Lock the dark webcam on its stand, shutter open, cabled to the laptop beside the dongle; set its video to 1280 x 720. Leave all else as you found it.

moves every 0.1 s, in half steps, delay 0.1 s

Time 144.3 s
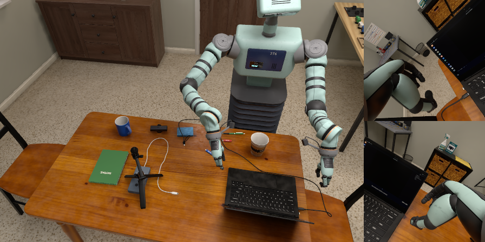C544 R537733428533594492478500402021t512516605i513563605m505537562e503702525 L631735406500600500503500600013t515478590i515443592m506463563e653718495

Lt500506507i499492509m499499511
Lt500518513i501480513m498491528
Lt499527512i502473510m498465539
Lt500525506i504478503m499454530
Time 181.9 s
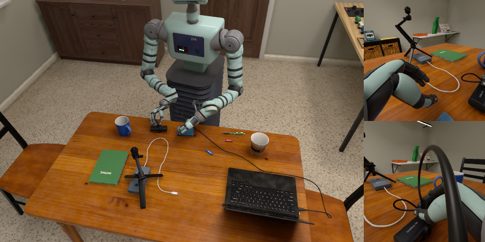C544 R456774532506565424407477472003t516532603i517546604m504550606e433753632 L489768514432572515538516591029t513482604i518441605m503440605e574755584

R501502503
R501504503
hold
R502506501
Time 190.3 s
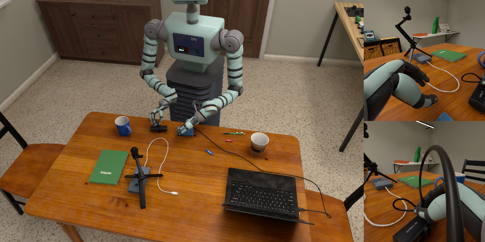C544 R456774532507565424407476471001t517533604i517546605m504549606e433753633 L489768514433572515538516591029t513482604i518441605m503440605e574755584

R499492502t497510496i500492497m500493497
hold
hold
hold
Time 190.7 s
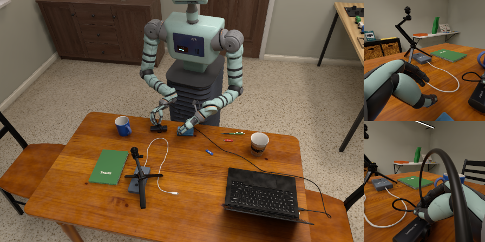C544 R456773532507565424407476471002t517532604i517545605m504549606e433753633 L489768514432572515538516591029t513482604i518441605m503440605e574755584

R502498501499500513500
R504498502500500524500
hold
R504498502500500504500
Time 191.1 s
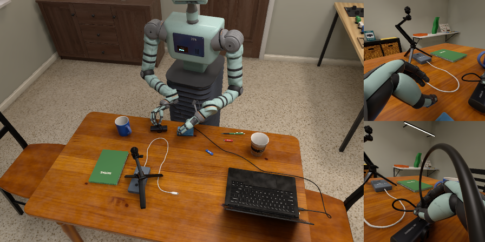C544 R456773532500565424410466472002t517532604i517545605m504549606e434753632 L489768514432572515538516591029t513482604i518441605m503440605e574755584

hold
R499500502
R499500502
hold
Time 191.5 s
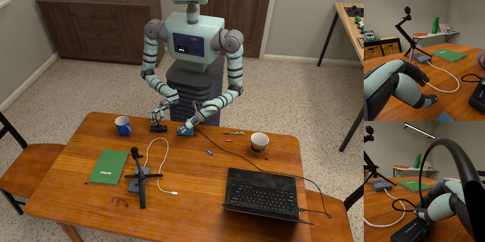C544 R456773532499565424410466472002t517532604i517545605m504549606e435753632 L489768514432572515538516591029t513482604i518441605m503440605e574755584

hold
hold
R502498501
hold
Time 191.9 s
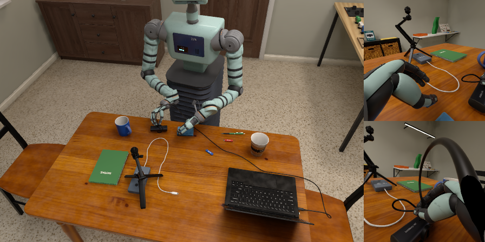C544 R456773532499565424410466472002t517532604i517545605m504549606e435753632 L489768514432572515538516591029t513482604i518441605m503440605e574755584

hold
R501498503
R501500503
hold
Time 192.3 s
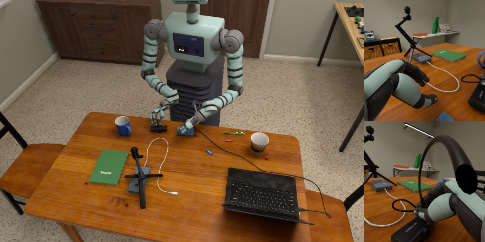C544 R456774532499565424410466472002t517532604i517545605m504549606e435753632 L489768514432572515538516591029t513482604i518441605m503440605e574755584

hold
R499500502
R499502502
Rt498513495i500491497m500492497
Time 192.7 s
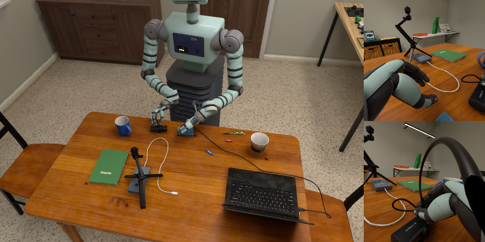C544 R456774532499565424410466472002t517532604i517545605m504549606e435753632 L489768514432572515538516591029t513482604i518441605m503440605e574755584

R502502501t498515494i499490496m500492496
Rt498516493i499489495m500491496
hold
hold
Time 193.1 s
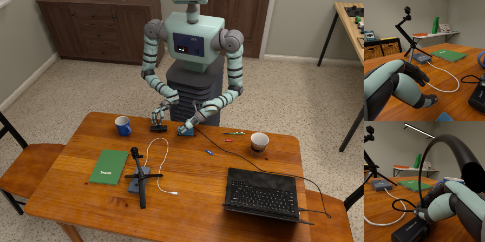C544 R457774532499565424410466472002t517532604i517545605m503549606e435753632 L489768514432572515538516591029t513482604i518441605m503440605e574755584

R499500502
hold
hold
hold
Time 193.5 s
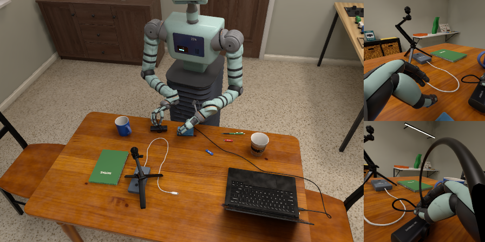C544 R456774532499565424410466472002t517533604i517545605m503548606e435753632 L489768514432572515538516591029t513482604i518441605m503440605e574755584

R501502503
R501504503
hold
R500506500
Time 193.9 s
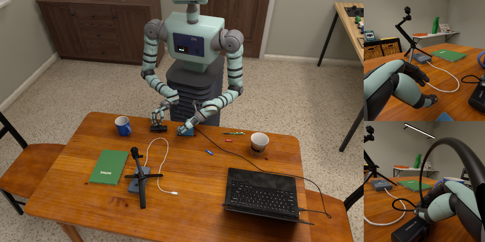C544 R457774532499565424410466472002t517533604i517545605m503549606e435753632 L489768514432572515538516591029t513482604i518441605m503440605e574755584

hold
R501506503
R501508503
hold
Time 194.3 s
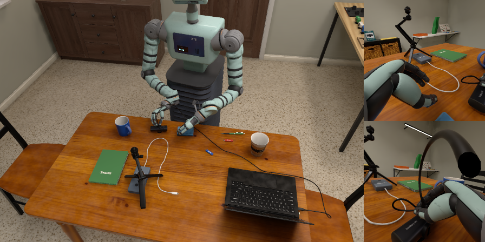C544 R457775532499565424410466472001t517533603i518546605m502549606e435753632 L489768514432572515538516591029t513482604i518441605m503440605e574755584

R499506502
hold
hold
hold
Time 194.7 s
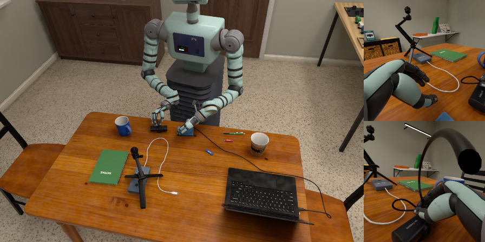C544 R457775532499565424410466472001t517533603i518546605m502549606e435753632 L489768514432572515538516591029t513482604i518441605m503440605e574755584

hold
R499506502
R499508502
R499510502
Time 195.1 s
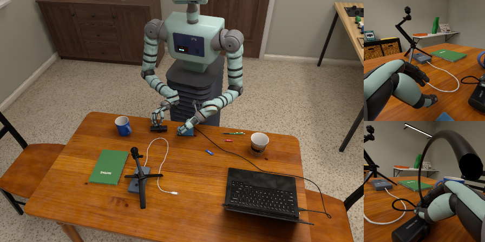C544 R457775532499565424410466472001t517533603i518546605m502549606e435753632 L489768514432572515538516591029t513482604i518441605m503440605e574755584

hold
R498510504
R498512504
hold
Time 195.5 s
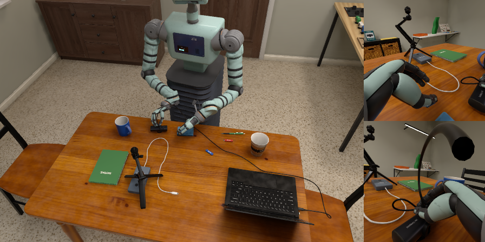C544 R457776532499565424411466472001t517533603i518546605m502549606e435753632 L489768514432572515538516591029t513482604i518441605m503440605e574755584

R499510502
hold
R498508504
hold
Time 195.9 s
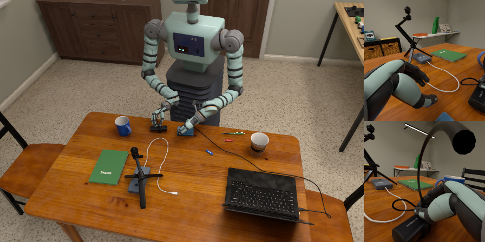C544 R457776532499565424411466472001t517533603i518546605m502549606e435753632 L489768514432572515538516591029t513482604i518441605m503440605e574755584

hold
hold
hold
R499502502
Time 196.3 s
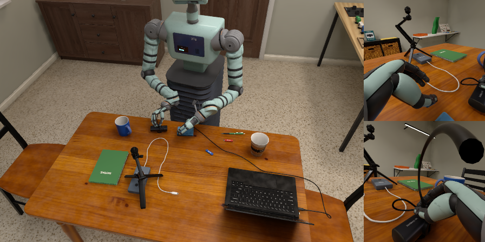C544 R457776532499565424411466472001t517533603i518546605m502549606e435753632 L489768514432572515538516591029t513482604i518441605m503440605e574755584

R499498502
R501496503
R501498503t498515494
Rt497508496i500494497m501496497
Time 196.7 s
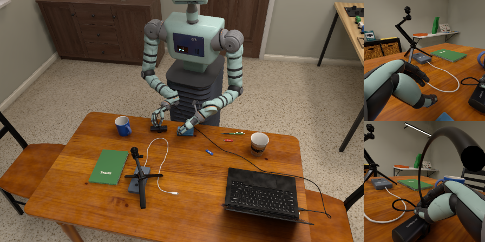C544 R457776532499565424410466472001t517533603i518546605m502549606e435754632 L489768514433572516538516591029t513482604i518441605m503440605e574755584

Rt496495500i500506500m501505499
Rt496486501i500514500m501510499
Rt496485502i500515501m500511500
Rt497488501m500508500
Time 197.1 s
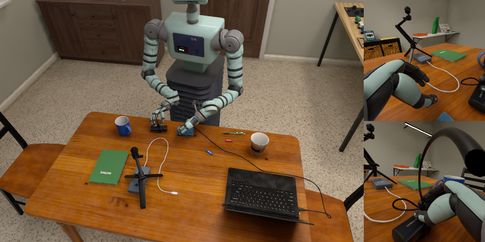C544 R457776532499565424410466472022t514523604i518557605m503558605e435754632 L489768514432572515538516591029t513482604i518441605m503440605e574755584

Ri500504500m500503500
hold
Rt498495500i500499500
Rt498495501
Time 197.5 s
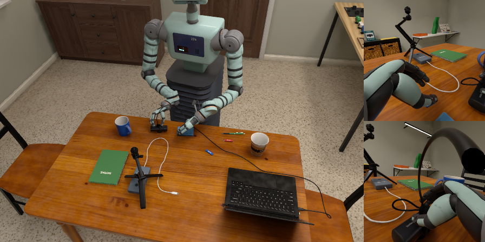C544 R457776532499565424410466472028t514520604i518561605m503561605e435753632 L489768514432572515538516591029t513482604i518441605m503440605e574755584

R500496504t497494501
R499482515e489498508
R498466528t497495500
R490458540t499500500
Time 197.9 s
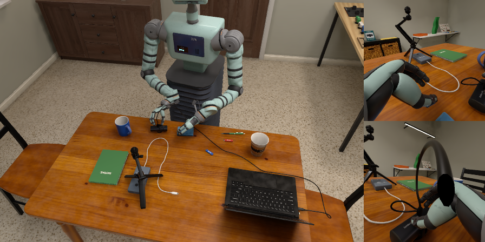C544 R457772535500565424410466471033t511515605i518560605m503561605e434753635 L489768514432572516538516591029t513482604i518441605m503440605e574755584

R482456547t501503500
R481458546
R482466538
R490480522
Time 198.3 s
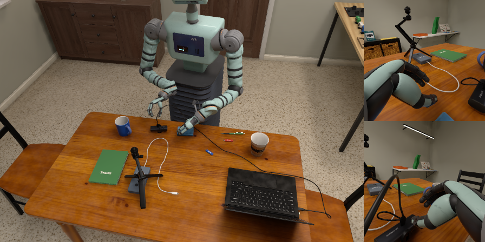C544 R452763545500565424410466471030t512518605i518560605m503561605e430753644 L489768514432572515538516591029t513482604i518441605m503440605e574755584

hold
hold
R501498503
hold
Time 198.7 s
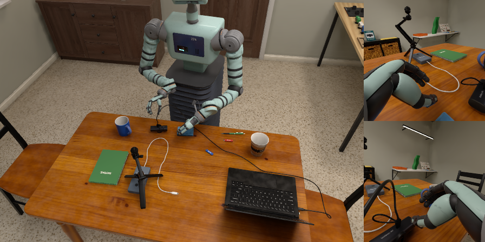C544 R452763545500565424410466471030t512518605i518560605m503561605e430752644 L489768514432572516538516591029t513482604i518441605m503440605e574755584

Rt500497500i499504501m500497498
Rt500489501i498514502m501486489
Rt500479500i496522500m501478474
Rt501476498i496523497m502480467
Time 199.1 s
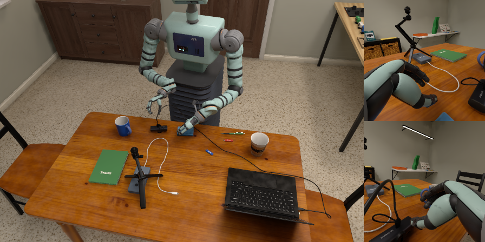C544 R452763545499565424410466472044t512503606i515578607m504542587e430752645 L489768514432572515538516591029t513482604i518441605m503440605e574755584

Rt501482498m501490472
Rm501499484
Rt500496499m500500492
Rm500500496
